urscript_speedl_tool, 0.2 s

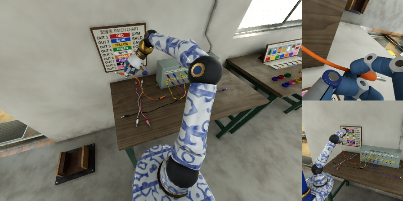R -148 406 553, -59 80 -8, -79 -60 -15, 13, tips 0 28 100, 8 1 130, -8 1 130. Base. Camera 705, 0 75 66, 100 0 0

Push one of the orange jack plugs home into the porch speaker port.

speedl(in_tool([0.065, 0.030, -0.205, -0.16, -0.01, 0.07]), a=5)
rq_move(255)
set_thumb([0.000, 0.000, 0.000])
set_index([0.000, 0.000, 0.000])
set_middle([0.000, 0.000, 0.000])
set_base([0.000, 0.000, 0.00])
